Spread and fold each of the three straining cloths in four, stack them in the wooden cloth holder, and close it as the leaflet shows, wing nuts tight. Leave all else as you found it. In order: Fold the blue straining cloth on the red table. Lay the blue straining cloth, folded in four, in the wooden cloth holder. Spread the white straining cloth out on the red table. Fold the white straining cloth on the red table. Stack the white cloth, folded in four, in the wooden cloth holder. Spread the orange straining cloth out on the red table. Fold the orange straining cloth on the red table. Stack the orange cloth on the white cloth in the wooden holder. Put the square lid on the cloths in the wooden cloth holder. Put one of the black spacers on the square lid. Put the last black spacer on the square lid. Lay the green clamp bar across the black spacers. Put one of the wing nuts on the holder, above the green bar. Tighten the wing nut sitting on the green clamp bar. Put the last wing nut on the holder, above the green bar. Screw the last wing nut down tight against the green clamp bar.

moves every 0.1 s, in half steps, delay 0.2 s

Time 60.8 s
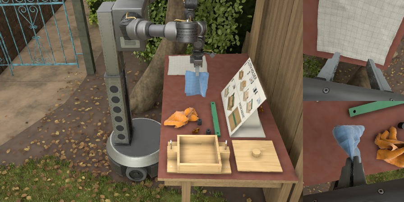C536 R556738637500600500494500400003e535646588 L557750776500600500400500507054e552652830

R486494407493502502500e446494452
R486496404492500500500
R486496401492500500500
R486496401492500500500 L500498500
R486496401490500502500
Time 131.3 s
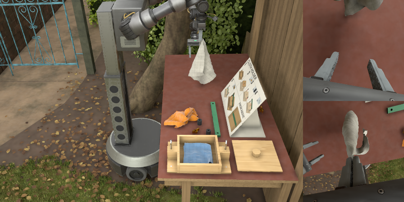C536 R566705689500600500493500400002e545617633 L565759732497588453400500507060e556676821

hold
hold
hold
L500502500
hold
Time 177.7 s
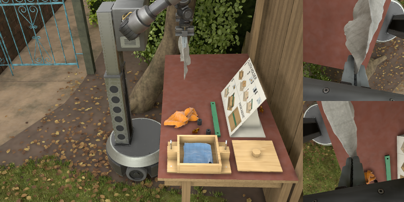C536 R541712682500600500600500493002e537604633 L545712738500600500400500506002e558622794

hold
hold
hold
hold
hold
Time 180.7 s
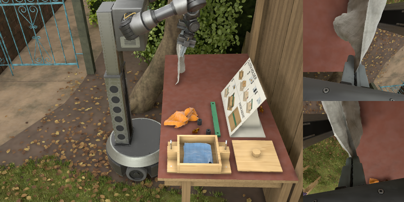C536 R538730686471596502595529493002e548623635 L542730746471596502405471507002e563640803

R545530493500500494500 L542528496500500494500
R541534495500498494500 L541532498500500494500
R540536496498498496500e513532507 L541534498500500494500
R540536496498500496500e514542502 L540536499498500496500
R540536496498500496500e513538501 L540536499498500496500
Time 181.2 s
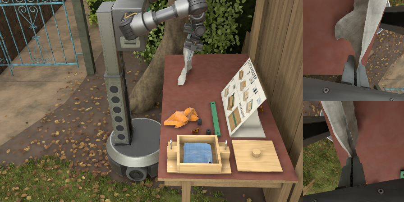C536 R549737685475597502597525494002e551628637 L553737746475597502404475507002e564645800

R539538493500500494500e511536505 L538536498500500494500
R538538495500500494500e511540505 L538536498
R540538496498500496500e513548501 L540536499500500494500
R541536495498500496500 L541536498
R541536495498500496500 L541534498498500496500
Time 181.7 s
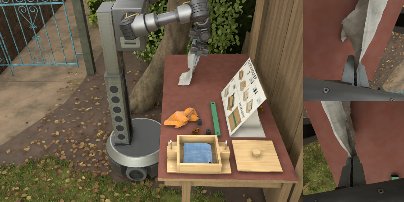C536 R559747684478597502597522494002e554638637 L563747745478597502403478507002e566651797

R540536496500500494500e507538507 L541536498498500496500
R540536496500500494500e507544504 L540534499500500494500
R541534495498500496500e506540511 L541534498500500494500
R541534495498500496500 L540534496
R541534495498500496500 L541534498498500496500e505518483
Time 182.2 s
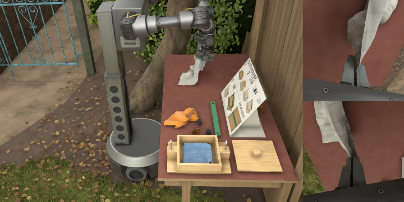C536 R569756684481598502598519494002e556649639 L573756744481598502402481507002e567657793

R540534496498500496500e503538514 L541532498498500496500e504518479
R540534496498500496500e503544511 L540534499500500494500e504518476
R541536495500500494500e503542514 L541534498500500494500
R542536493498500493500e502542516 L541532498500500494500
R541536495e502546521 L541532498
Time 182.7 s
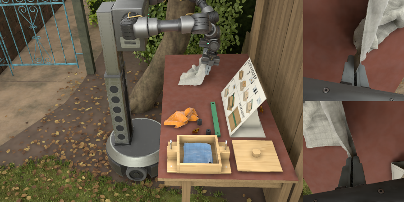C536 R579765683483599502598517493002e557659642 L584765744484599502402484507002e568662788

R540536496498500496500 L540536499500500494500
R544528497500500494500 L544530497498500493500
R542534496498500493500 L541534498498500493500
R541534495498500493500 L542532499498500493500
R541534495498500493500 L544532497498500493500
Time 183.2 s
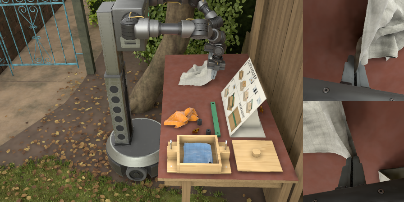C536 R590774682487599502599513493002e557669648 L594774743487599501401487507002e569669781

R544534495498500493500 L544530497498500493500
R544534495498500493500 L544532497501500493500
R544534495498500493500 L544532497500500492500
R542532493498500493500 L542530496500500492500e489544465
R535526495498500493500e476558549 L535524498
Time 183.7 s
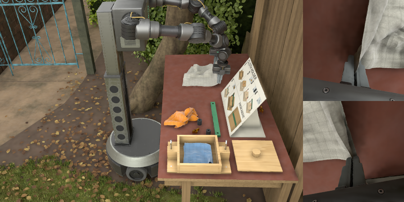C536 R601782682492600501599508493002e555679658 L605782742492600501401492507002e568677773

R525516497498500493500e480544536 L524518501500498494500
R514506497e488524519 L514508500
Re496508507
R501500499
hold
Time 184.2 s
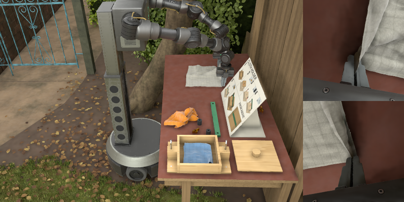C536 R607787681496600501600504493002e551691668 L611787742496600501400496507002e566685765

hold
L503498508
R500502497499500499500 L506500514
R501502499 L507500515
R503502497498500496512 L507500513500500500512
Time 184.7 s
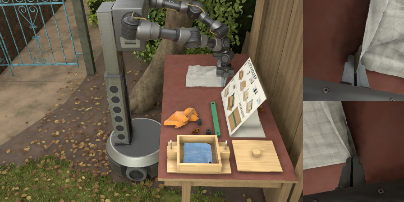C536 R607787681497600501600504493002e550691669 L611787743496600501400496507002e566685766

R506500494 L512498508499500499500
R508498494498500493524 L514498502498500496528
R511498500498500493500 L514498497
R516496498500500492505 L516498498500500494516
R517498500500500492500 L518498498500500492500
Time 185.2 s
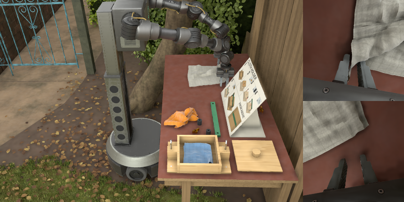C536 R608787681501600500600499493030e551691667 L614787745498600500400498507024e566685766

R520496499500500489500 L523496499498500490500
R518496501498500490500 L520494497498500490500
R516492498500500492504 L516492498500500492504
R507484501500500494500 L507484498500500494500
R501472499 L503472500500500494500
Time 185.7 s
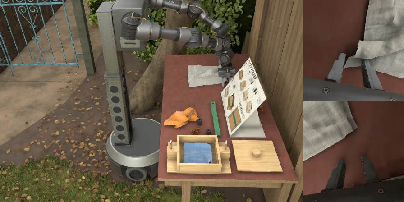C536 R613787680509600499599491493037e552689665 L619786744505600500400505507037e566685766

R497460500500500497500 L497460500
R493450502500500497503 L497450500500500497503
R492444503 L497448500
R490450502 L494450500
R489456503 L490456499
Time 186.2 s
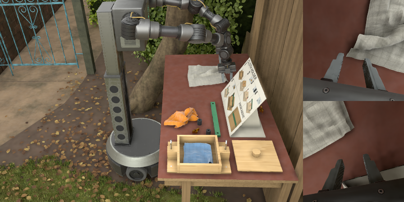C536 R613777681512599499599488493040e555680657 L620777744509600500401509507040e568678773

R482462505500500500504e506472470 L484462502500500503503
R473466505500500503500 L475466501
R465468505 L465468499
R456468508500500506500 L453468500500500503500
R446470510500500506503 L443470501499500504503
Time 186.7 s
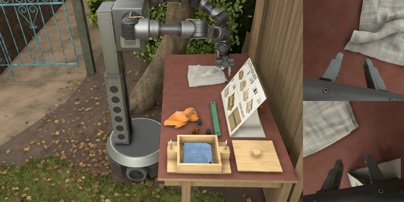C536 R608767682511599499599489493044e557670649 L615767744508600500401508507043e569669779

R441470510500500506500 L435470502500500506500
R434472512502500507500 L426472502
R428474512500500508500 L422474501500500506500
R421476513500500508503 L414476501500500508504e494476533
R417480515500500508500 L408478501500500508500
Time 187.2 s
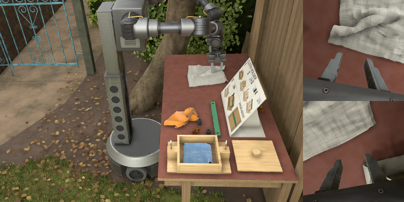C536 R593759685507600500600493493047e557663641 L599759744506600500400506507046e568662790

R418480513502500510500 L411480501502500507500
R448488508500500508500 L442488500
hold
L497502500500500503500
hold
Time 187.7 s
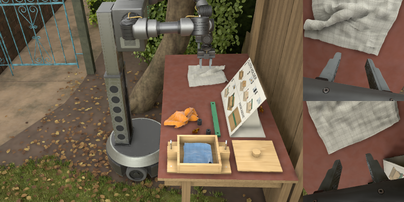C536 R576754687501600500600499494050e557660636 L580754745501600500400501507050e567658797

R500500500
R503510503500498500500 L503512500
R512532508500492500500 L510532501
R523558514500486500503 L520558502500502500503
R534578519500482500500 L527578504
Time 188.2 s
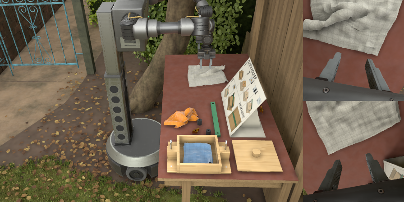C536 R577756688500600500600500495050e557660636 L581756745500600501400500507050e567659797

R536584520500482500505 L530584503500502500504
R532578516501484499500 L526578505
R524566512501488499500 L517566502499502499500e498542484
R514558508500490497500 L510558501e498534484
R509548505 L507548501
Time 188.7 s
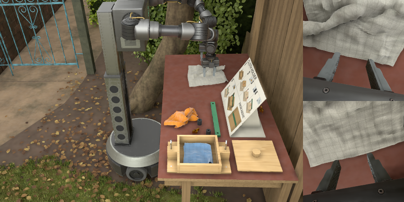C536 R585776692499600500600501509055e557673647 L587776746499600501400499508054e567672793

R504542501 L503542500
R501536501500500500500 L500534500
R500530500 L500528500
R497522500 L500522500
R499512499 L499512499
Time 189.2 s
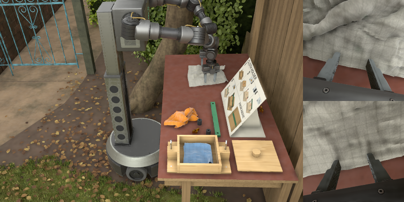C536 R586787693500600500599500512055e555682653 L588787746500600500400500509054e566680790

L500504500
L500502500
R500502500
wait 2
R500502500500500500490 L500502500500500500492
R500502500500500500490 L500502500500500500490
R500504500500500500490 L500502500500500500490
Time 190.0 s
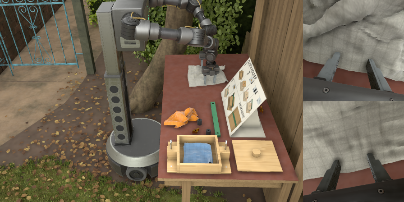C536 R586789693500600500599500512055e555684654 L588789746500600500400500508054e566682789

R500504500500500500490 L500502500500500500490
R500504500500500500492 L500502500500500500492
hold
hold
hold
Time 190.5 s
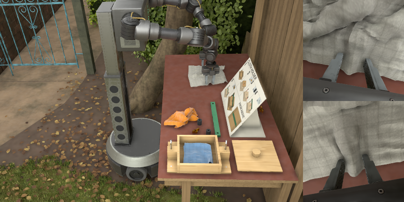C536 R586789693500600500599500512037e555684654 L588789746500600500400500508037e566682789

hold
R500504500500500500490 L500502500500500500491
hold
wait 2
R500504500501500501492 L500502500500500500491
hold
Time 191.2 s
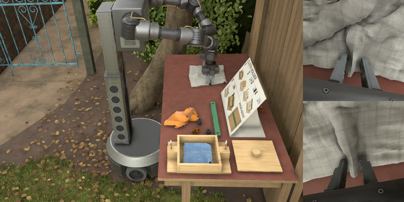C536 R586789693500600500599500512027e555684654 L588789746500600500400500508027e566682789

hold
hold
hold
hold
R500504500500500500500
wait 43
R500504500500500500490 L503502500500500500491
R500504500500500500490 L503502500500500500491
R500504500500500500490 L500502500500500500491
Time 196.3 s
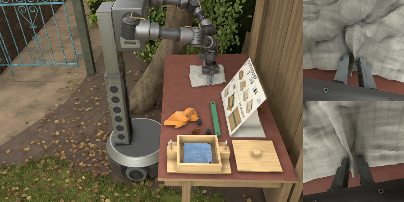C536 R586789693500600500599500512019e555684654 L588789746500600500400500508018e566682789

R500504500500500500494 L500502500500500500495
hold
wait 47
R499494499500502500500 L500494500
R498484496500506500500 L500484503
R498472493500508500500 L502470504500498500500
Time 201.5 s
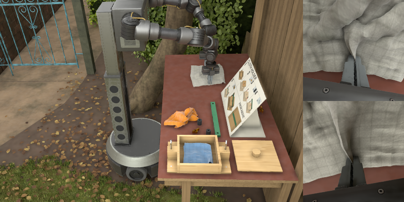C536 R586789693500600500599500512002e555684654 L588789746500600500400500508002e566682789

R496464493501510501500 L499462504
R496458490500510500500 L499458501500498500500
R494458489500510500500 L497460500
R494458492500508500500 L499458501
R494458492500508500500 L497458503
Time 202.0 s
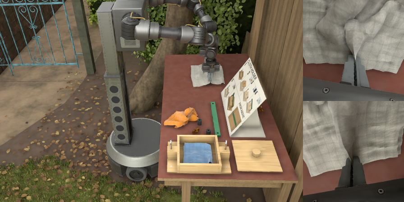C536 R586782691500600500600500505002e556679650 L588782747500600500400500507002e567677792

R493454493500506500500 L497454500e503462506
R491452492500506500500 L496454499
R491448492500506500500 L494448497
R490448490501506501500 L490448496
R488446492500506503500 L490446496
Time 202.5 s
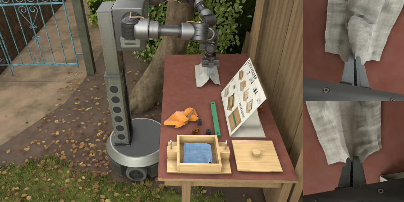C536 R584770689501600500600499499002e557671643 L588771747500600500400500507002e567669794

R487450493499504501500 L490448496
R486454492500504500500 L489456495
R484460490 L486462492
R483472486 L481472491
R478482485 L480480489
